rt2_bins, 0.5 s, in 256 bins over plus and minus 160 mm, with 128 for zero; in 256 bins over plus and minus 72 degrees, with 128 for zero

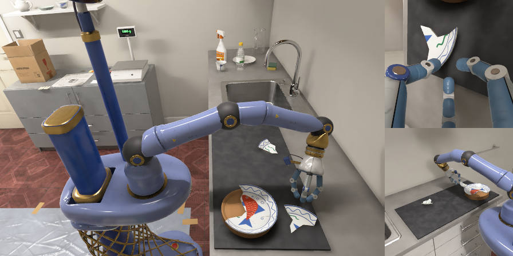R 636 -72 61, -24 -51 -83, 36 75 -56, 27, tips 0 -22 146, 18 10 146, -19 10 146. Base. Camera 325 -633 767, -9 81 -57, 100 5 -7

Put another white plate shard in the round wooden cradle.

0 125 119 114 129 127 127 213 128 129 128 127 127 128 130 127 128 128 128 128
